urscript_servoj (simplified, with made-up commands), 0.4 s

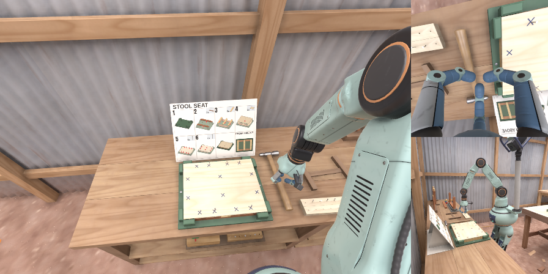R joints 20 28 123 5 25 -74, 379 -137 907, 1 1 -100, 64 77 1, 16, tips 0 -16 132, 13 8 132, -14 8 132. Torso joints 313. Base. Head -5 48. Camera 48 203 1564, 67 -6 -74, -9 -100 0
servoj([0.3444, 0.4871, 2.1448, 0.0893, 0.4280, -1.3002])
rq_move(226)
set_thumb([0.000, -0.016, 0.132])
set_index([0.013, 0.008, 0.132])
set_middle([-0.014, 0.008, 0.132])
set_torso([0.313])
set_base([0.000, 0.000, 0.0000])
set_head([-0.0859, 0.8386])

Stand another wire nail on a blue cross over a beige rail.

servoj([0.5706, 0.5027, 2.1269, 0.0987, 0.4402, -0.9983])
rq_move(225)
set_thumb([0.000, -0.017, 0.133])
set_index([0.014, 0.008, 0.132])
